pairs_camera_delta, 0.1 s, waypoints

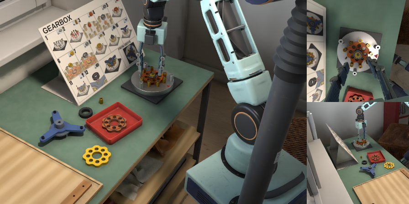R -11 -126 1430, -4 77 63, 98 16 -13, 60. Base. Camera 903, 4 -77 -63

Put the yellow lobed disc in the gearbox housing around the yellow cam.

position x=-29 y=+38 z=-55 rotation rx=-0.2 ry=-0.1 rz=-0.6 grip=+31 | base forward=+0 left=+0 turn_left=+0.0
